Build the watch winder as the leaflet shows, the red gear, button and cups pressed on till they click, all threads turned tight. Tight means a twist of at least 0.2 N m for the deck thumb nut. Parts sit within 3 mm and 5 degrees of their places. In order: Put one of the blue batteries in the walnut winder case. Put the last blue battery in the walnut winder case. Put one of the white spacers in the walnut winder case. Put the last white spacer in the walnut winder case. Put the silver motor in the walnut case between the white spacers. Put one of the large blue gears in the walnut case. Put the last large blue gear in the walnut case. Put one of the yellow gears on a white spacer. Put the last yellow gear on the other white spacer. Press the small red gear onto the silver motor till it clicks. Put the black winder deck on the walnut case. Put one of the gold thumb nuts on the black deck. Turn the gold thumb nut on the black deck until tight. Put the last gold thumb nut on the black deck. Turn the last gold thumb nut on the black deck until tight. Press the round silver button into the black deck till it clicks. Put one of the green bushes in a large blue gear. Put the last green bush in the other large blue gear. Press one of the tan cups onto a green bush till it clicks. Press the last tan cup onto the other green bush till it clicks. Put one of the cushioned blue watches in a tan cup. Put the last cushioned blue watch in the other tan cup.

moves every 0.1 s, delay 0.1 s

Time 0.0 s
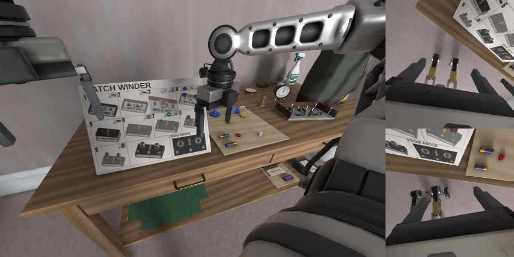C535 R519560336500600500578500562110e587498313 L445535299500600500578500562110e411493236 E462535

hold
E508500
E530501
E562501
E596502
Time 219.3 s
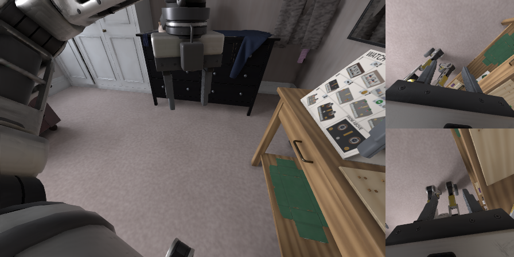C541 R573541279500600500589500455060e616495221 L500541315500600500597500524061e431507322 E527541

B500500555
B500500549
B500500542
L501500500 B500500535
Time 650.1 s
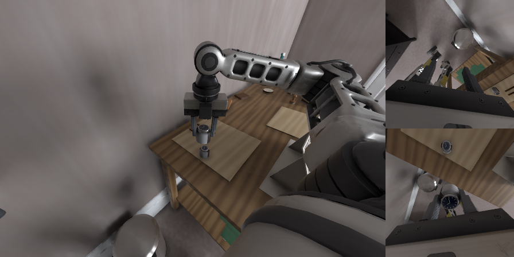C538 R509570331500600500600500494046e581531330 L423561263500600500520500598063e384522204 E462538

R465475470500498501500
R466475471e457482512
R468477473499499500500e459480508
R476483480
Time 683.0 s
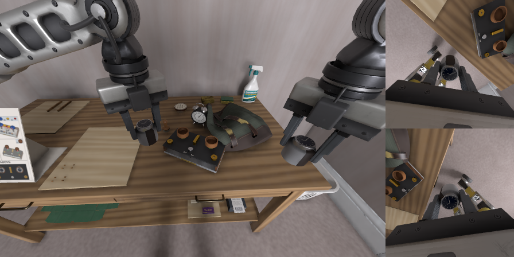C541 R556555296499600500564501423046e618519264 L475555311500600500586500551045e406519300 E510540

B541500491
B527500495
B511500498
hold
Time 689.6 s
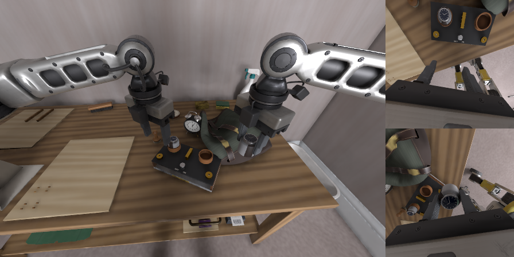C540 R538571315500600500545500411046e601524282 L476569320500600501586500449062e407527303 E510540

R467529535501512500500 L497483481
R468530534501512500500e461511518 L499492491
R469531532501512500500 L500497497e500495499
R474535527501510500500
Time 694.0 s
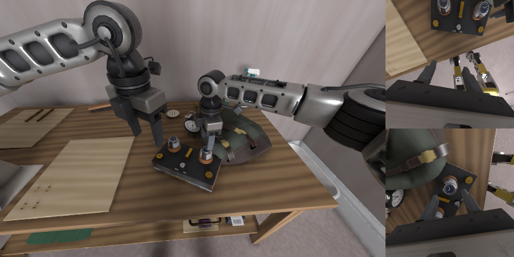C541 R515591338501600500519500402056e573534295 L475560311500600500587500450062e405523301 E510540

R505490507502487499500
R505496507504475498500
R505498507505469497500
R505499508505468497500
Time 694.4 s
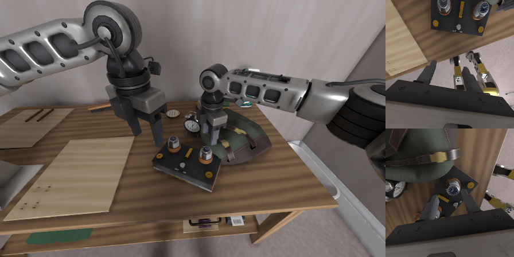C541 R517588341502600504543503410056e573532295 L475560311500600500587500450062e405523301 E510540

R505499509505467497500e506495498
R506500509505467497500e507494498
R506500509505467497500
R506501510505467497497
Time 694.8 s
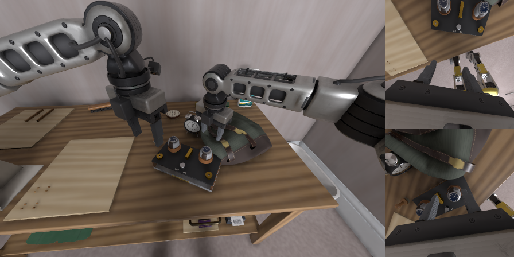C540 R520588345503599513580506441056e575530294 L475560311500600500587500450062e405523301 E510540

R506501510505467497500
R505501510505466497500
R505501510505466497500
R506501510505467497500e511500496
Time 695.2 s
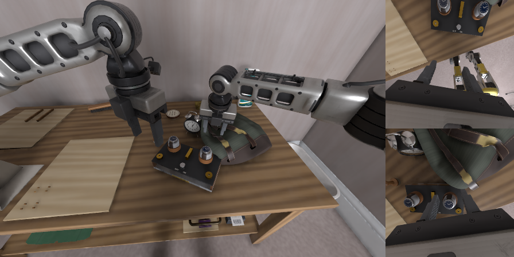C540 R522588349498598521599504487053e579531293 L475560311500600500587500450062e405523301 E510540

R506501510506468495500e507498498
R506501510506468493500e505497498
R506501510506468491500
R507500510507469490500
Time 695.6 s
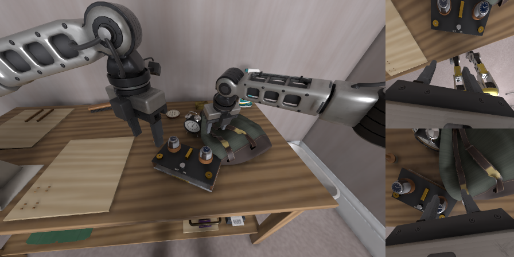C540 R525588354495596527594495535053e582531292 L475560311500600500587500450062e405523301 E510540

R508500510508469489500
R507501510508469489500
R506501511507469489500
R506501510507469489500
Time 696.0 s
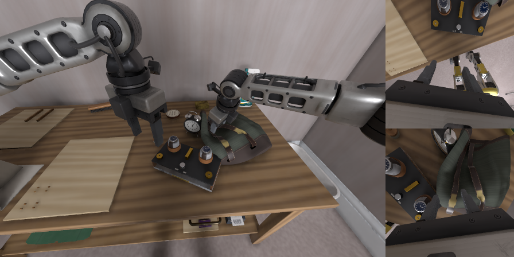C540 R528589358496593536566476571053e584530291 L475560311500600500587500450062e405523301 E510540

R507500510507469489500e507498497
R506500510508469489500e507497497
R505500510508469489500e507499497
R505501510507469489500e506499497
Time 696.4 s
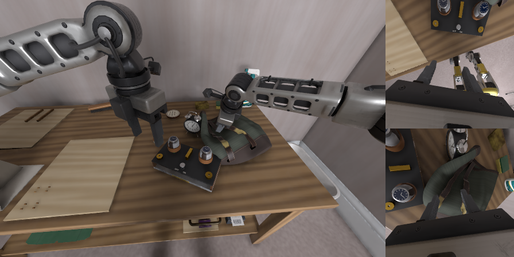C540 R530589362492590543523459588053e587530290 L475560311500600500587500450062e405523301 E510540

R506501510507469489500
R506500510508470488500
R507500509508471485500
R507501509509472483500
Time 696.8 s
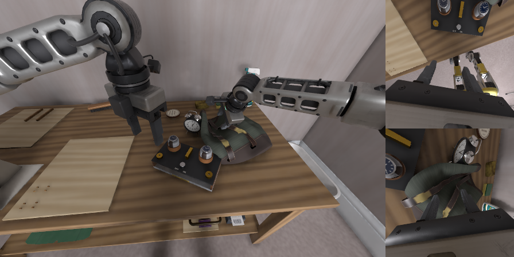C541 R533588367487587548475450583053e589529289 L475559311500600500587500450062e405522301 E510540

R507500510509473482500
R507500510509473482500e500494500
R506500510510473482500
R506500510510473482500
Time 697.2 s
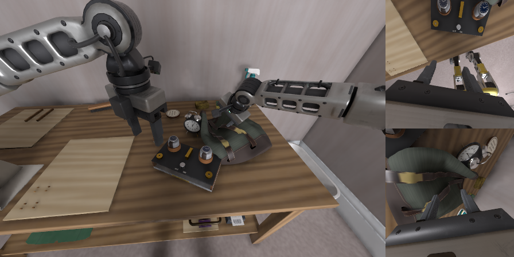C541 R536589371489583555433453557053e590529289 L475560311500600500587500450062e405523301 E510540

R506501510509474482500
R506500511509474482497
R506500510510473482500
R507499509510473482500
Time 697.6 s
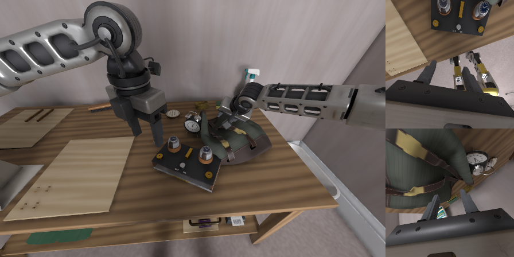C541 R538590375487578562407470519050e591529289 L475560311500600500587500450062e405523301 E510540

R506500509509474482500
R505500509508476483500
R503500506507481487500e500496500
R503500504505488492500
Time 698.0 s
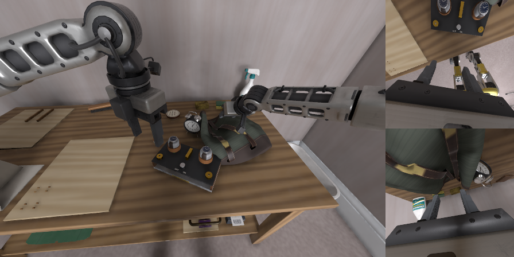C541 R541590379483573566402494480050e592529288 L475560311500600500587500450062e405523301 E510540

R501500502502494496500
hold
hold
hold
hold
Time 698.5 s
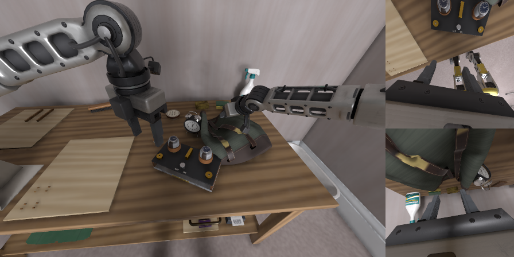C540 R541589380481572567404500472050e592527288 L475560311500600500587500450062e405523301 E510540

R501500500
R502500499 B499500501
L499500500500499500500 B499500503
R502500499 L498500499 B500500504
R503500500500501500500 B501500505
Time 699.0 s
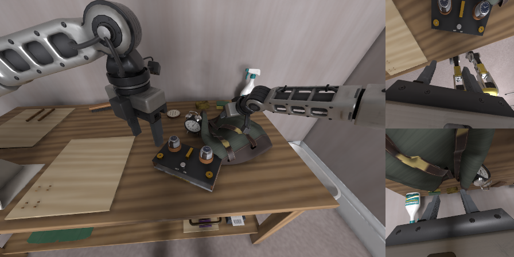C540 R542589380481572567404500472050e592527287 L474560311500600500587500451062e405523301 E510540

R505501500 L499500500 B500500507
R506500499500501500500 L498500500500499500500 B500500509
R507500497500502500500 L497500499 B500500510
R509500497 L498500499 B500500510
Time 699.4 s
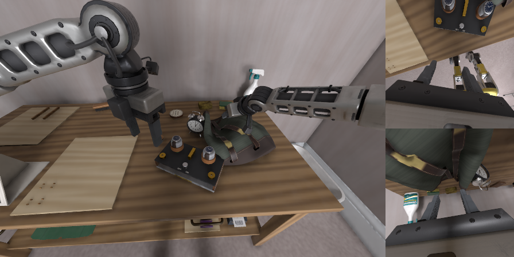C540 R544589379482572567403500474050e594527287 L474560311500600500587500452062e405523301 E510540

R511500497500502500500 L499500500 B500500512
R512499497500502500500 L498500499500499500500 B500500513
R512500497500502500500 L497500499 B500500514
R513500496500502500500 B500500515
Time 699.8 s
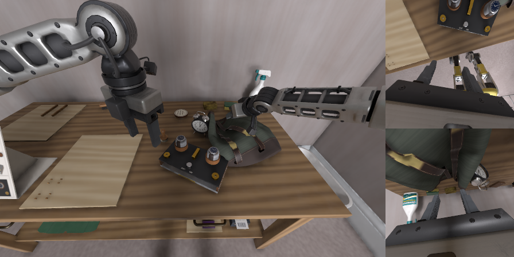C540 R549589378484572567403500477050e597527285 L473560310500600500588500452062e404523300 E510540

R515500495500503500500 L499500500 B500500517
R517500494500503500500 L498500499 B500500518
R517500494500503500500 L498500499500499501500 B500500519
R519500493500504500500 B500500520
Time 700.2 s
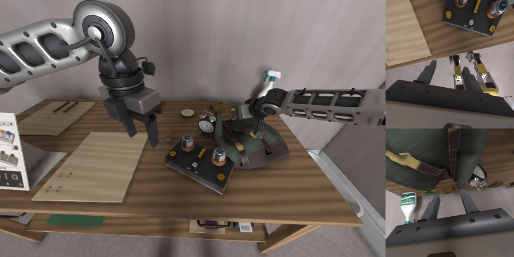C541 R555589376487572568402500481050e601527282 L472560310500600500588500452062e403523300 E510540

R520501492500504500500 L499500500 B500500520
R521501492500504500500 B500500521
R522500491500504500500 L499500500 B500500522
R523500491500504500500 L499500500 B500500523
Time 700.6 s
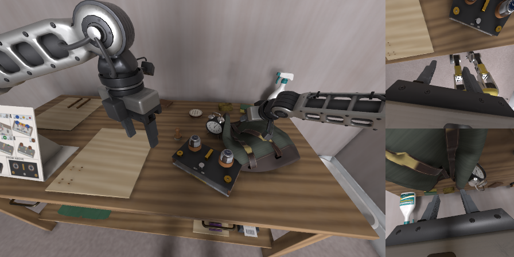C540 R564590372491572569401500487050e606527277 L472560310499600500588500453062e403523300 E510540

R523500490500504500500 L499500500500499500500 B500500523
R523500489500505500500e512495487 L499500499 B500500523
R524500488500505500500e512497487 L499500499 B500500524
R524500488500505500500e513499485 B500500524
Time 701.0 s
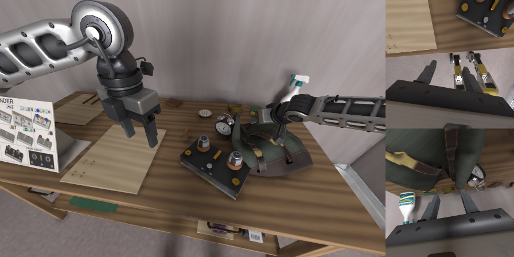C541 R574589368496572570400500493050e612526272 L471560310499600500589500454062e403523300 E510540

R524501487499505500500 L499500500 B500500525
R524500487500505500500 B500500525
R524499486500504500500 B500500525
R525500485500505500500 B500500525
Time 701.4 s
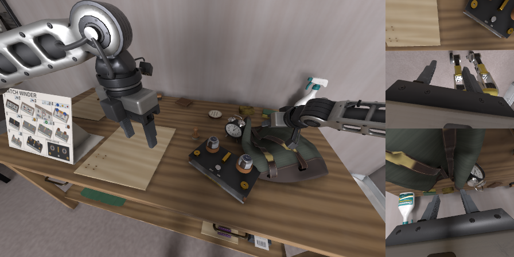C541 R584590362501572570400500501050e618526265 L471560310500600500589500454062e403523299 E510540

R525500485500505500500 B500500525
R524501484500505500500 B500500525
R524500484500505500500 B500500525
R523500484500505500500 B500500524
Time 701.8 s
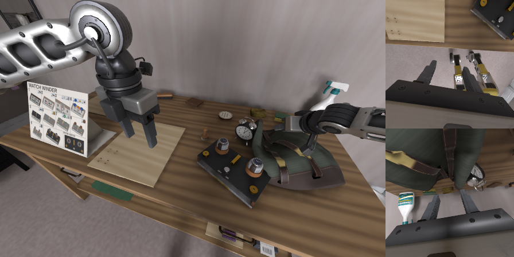C541 R595590355506572569400500508050e623526257 L471560310500600500589500454062e403523299 E510540

R523500483500505500500 B500500524
R522500483500505500500 B500500524
R521500483499505500500 B500500523
R521500483499505500500 L501500501 B500500522
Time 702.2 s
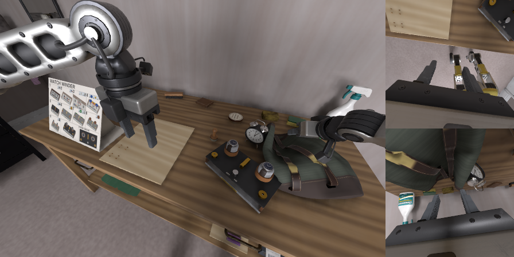C540 R605590348511572569401500515050e627527248 L471560310500600500589500454062e403523299 E510540

R520500483500504500500 B500500522
R520500483500504500500 L501500500 B500500521
R519500483500504500500 L501500500 B500500520
R518500483500504500500 B500500520
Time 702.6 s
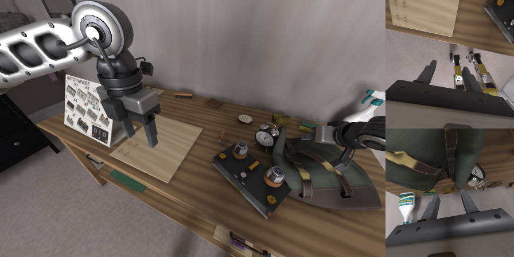C540 R613589341515572568402500522050e630529239 L471560310500600500589500454062e403523299 E510540

R516500483500504500500 L501500500500501500500 B500500519
R515500484500504500500 L501500500 B500500518
R515500485500504500500 L502500500 B500500517
R514500485500504500500 L502500501 B500500516
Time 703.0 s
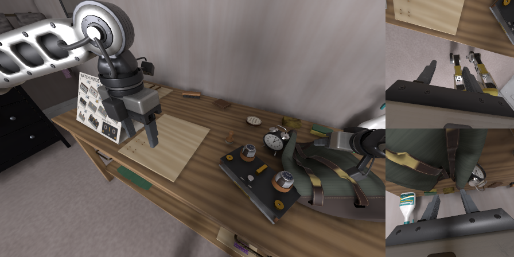C540 R621589334519572567404500528050e632530231 L472560310500600500588500453062e403523300 E510540

R514500486500504500500 L502500501 B500500514
R513500486500503500500 L502500500500501500500 B500500513
R511500487500503500500 L502500500 B500500512
R510500488500503500500 B500500511
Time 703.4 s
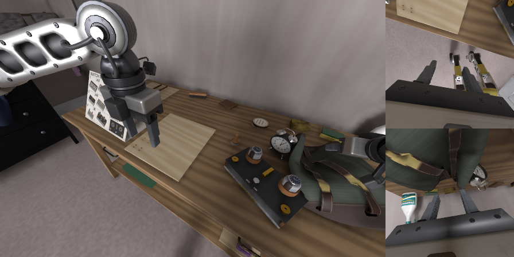C541 R626590327522572566405500533050e632532224 L473560310500600500588500452062e404523300 E510540

R509500490500502500500 L501500501 B500500510
R508500491500502500500 L502500501500501500500 B500500508
R507500491500502500500 L502500501 B500500507
R506500492500502500500 L502500501 B500500506
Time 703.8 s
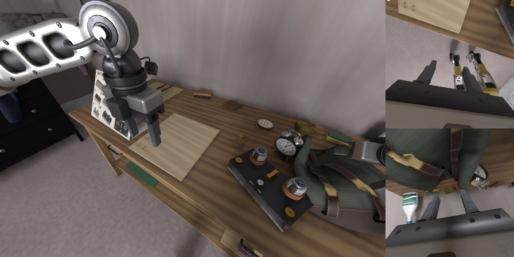C541 R630589323525572565407500536050e632533219 L473560310500600500588500452062e404523300 E510540

R505500493 L502500500 B500500504
R504501495500501500500 L502500500500501500500 B500500502
R504501496500501500500 L502500501
R503500497 L502500501
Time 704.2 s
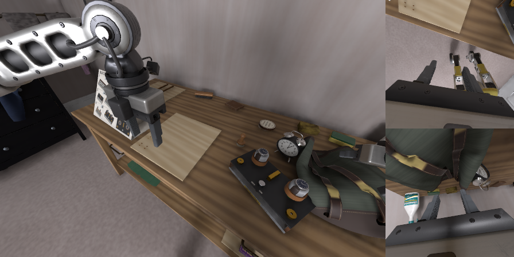C540 R632590320526572564407500538050e632534216 L474560311500600500587500451062e405523301 E510540

R502500498500501500500
L501500500
R500500499
hold
hold
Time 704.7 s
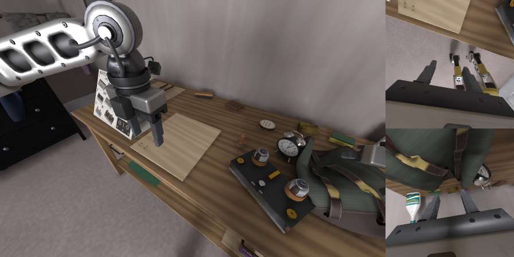C541 R633590319527572564408500539050e632534215 L475560311500600500587500451062e406523301 E510540

hold
E491498
E468492
E435485
E401478
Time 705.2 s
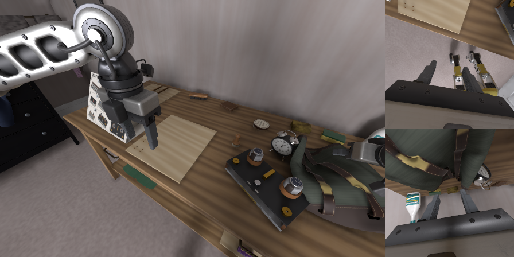C540 R626590328522572566405500532050e632534224 L469561309500600500590500457062e401523294 E506539

E375472
E361469
E362469
E377472
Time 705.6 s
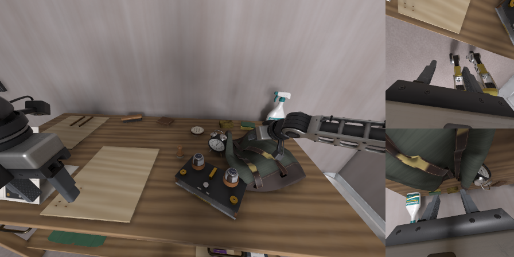C533 R560592376486572568402500481050e617537289 L433563280500600500600500508062e382526234 E476532

E404478
E440486
hold
hold
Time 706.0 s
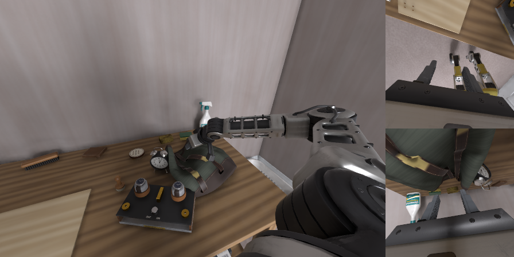C528 R498594386461572558417500444050e585539328 L418565249500600500589500546062e389528186 E453527

hold
hold
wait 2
R497506505498501501500
R492513511495503502496
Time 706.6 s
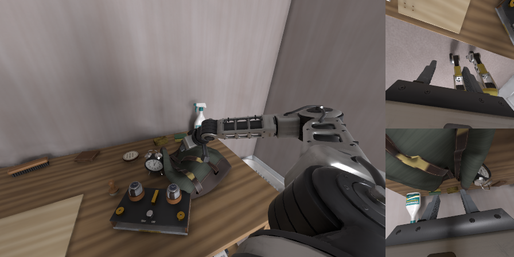C527 R495595386460572557418500442050e582539330 L418565247500600500588500548062e390528183 E452527

R487523519491505503500
R483529525489506503495
R481531527488507504500
R481531527488507504497
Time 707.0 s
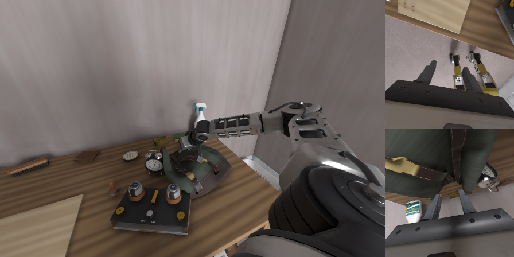C527 R489603393460577550415490448043e573538336 L418565247500600500588500548062e390528183 E452527

R481531527488507504500
R482529527489507504500
R485521521491505503500
R490512514494503502500
